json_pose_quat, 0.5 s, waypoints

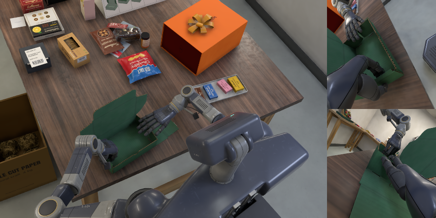R 481 -155 -6, -3 48 -88, -1 88 48, 31, tips 55 104 75, 33 147 90, 5 153 102, -18 145 97, -40 126 81. L 463 118 36, 4 17 -99, -7 98 16, 10, tips 16 -35 122, 23 -59 124, 6 -61 122, -10 -44 56, -22 -42 51. Base. Camera -178 476 1496, 41 -41 -82, -60 -80 10
{"right": {"position": [0.481, -0.155, -0.006], "rotation": [0.013, 0.010, -0.969, -0.247], "gripper": 0.031, "thumb": [0.055, 0.104, 0.075], "index": [0.033, 0.147, 0.090], "middle": [0.005, 0.153, 0.102], "ring": [-0.018, 0.145, 0.097], "little": [-0.040, 0.126, 0.081]}, "left": {"position": [0.463, 0.118, 0.036], "rotation": [0.020, -0.032, 0.996, 0.083], "gripper": 0.010, "thumb": [0.016, -0.035, 0.122], "index": [0.023, -0.059, 0.124], "middle": [0.006, -0.061, 0.122], "ring": [-0.010, -0.044, 0.056], "little": [-0.022, -0.042, 0.051]}, "base": [0.000, 0.000, 0.000]}

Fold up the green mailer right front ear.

{"right": {"position": [0.480, -0.155, -0.015], "rotation": [0.035, 0.006, -0.972, -0.233], "gripper": 0.030, "index": [0.027, 0.144, 0.096], "little": [-0.041, 0.114, 0.094]}, "left": {"position": [0.466, 0.120, 0.031], "rotation": [0.022, -0.029, 0.995, 0.088], "gripper": 0.000, "thumb": [0.016, -0.050, 0.118], "index": [0.022, -0.052, 0.122], "middle": [0.006, -0.058, 0.121], "ring": [-0.010, -0.043, 0.057]}}
